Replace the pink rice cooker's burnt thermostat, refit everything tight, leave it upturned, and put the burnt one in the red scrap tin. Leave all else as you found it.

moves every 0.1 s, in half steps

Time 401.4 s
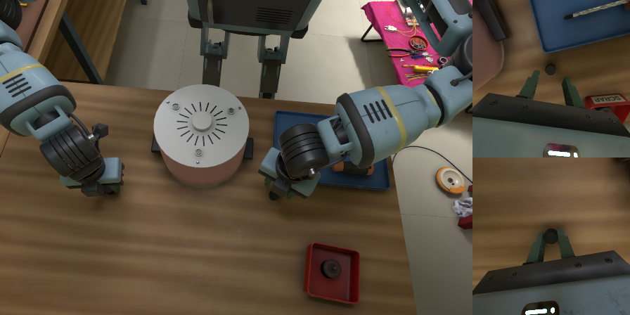C566 R437680307500600499599500510025e395603368 L537669307501600501586500449046e605589334

hold
hold
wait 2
R500486500
R500466500
R500436500
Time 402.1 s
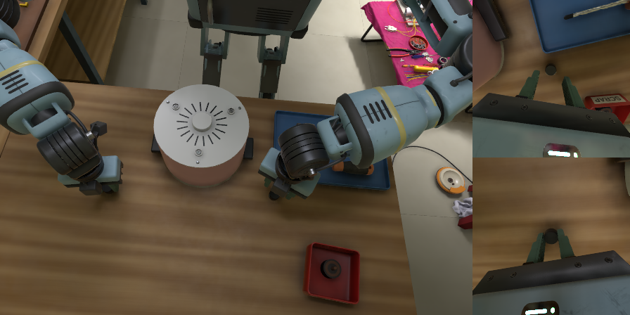C566 R437677307500600499599500510025e394601368 L537669307501600501586500449046e605589334

R500414502
R502400502
R504402506502498500500e492456502
R513412513502496500500e494460502
R523426523500494500500e494468504
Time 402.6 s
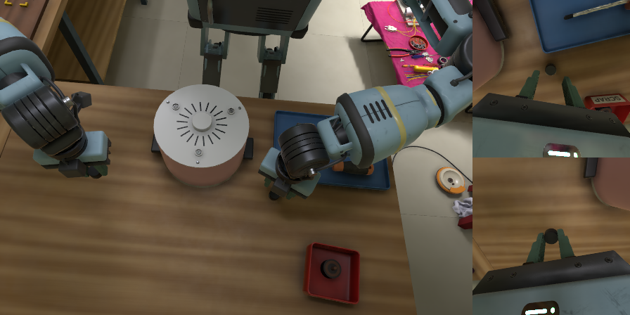C566 R438651309500600499599500511025e391591370 L537669307501600501586500449046e605589334

R536446534500492500500
R547460545502492500500
R558476559502488500500
R568488568500486500500
R572496572500486500500
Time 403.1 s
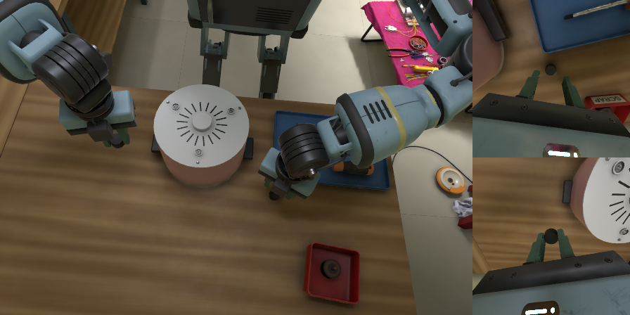C566 R452642323500600499598500521025e391587370 L537669307501600501586500449046e605589334

R577500573502484500500
R577502573502484500500
R574502572500484500500e528496468
R562502562500488500500
R549502549502490498500
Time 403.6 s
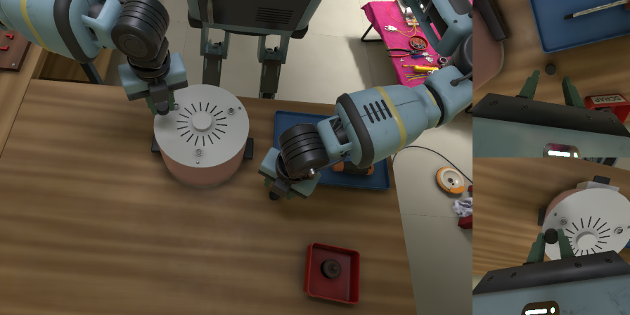C566 R472642342499600499594501535025e398587362 L537669307501600501586500449046e605589334

R530510528502494498500
R513516513
R504514504
hold
hold
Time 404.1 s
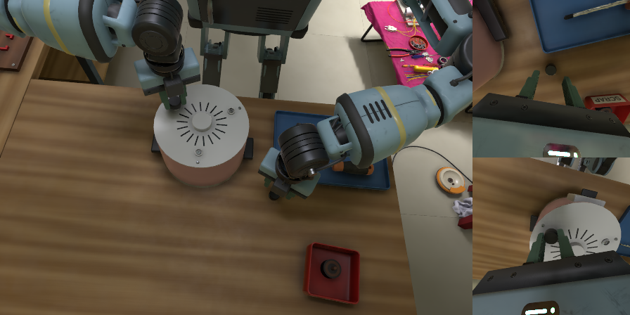C566 R476644346500600500593500537025e400589360 L537669307501600501586500449046e605589334

hold
R498500500
R498504500
R500508502
R500508502
R500508500
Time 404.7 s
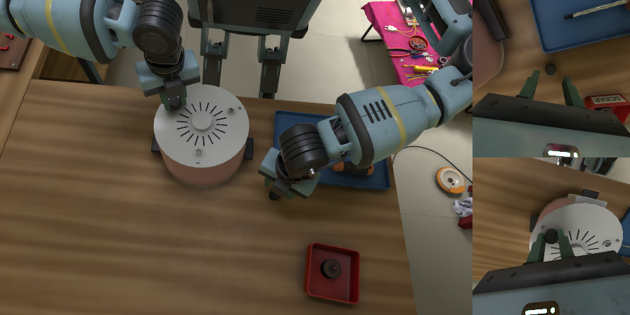C566 R476646346500600499593500537025e400590360 L537669307501600501586500449046e605589334

R500508500
R500506500
R500504500
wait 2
R500506500
R500510500
R500516500
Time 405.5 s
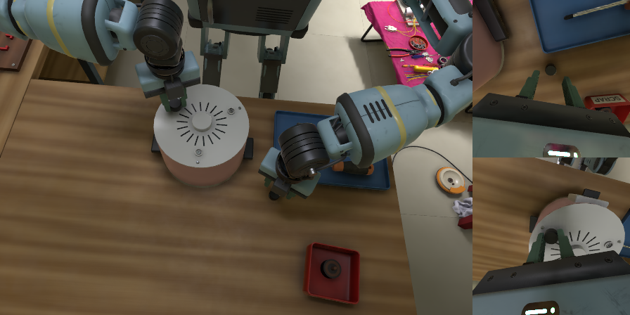C566 R476647346500600499593500537025e400591360 L537669307501600501586500449046e605589334

R500522500
R500526500
R498528500
hold
hold
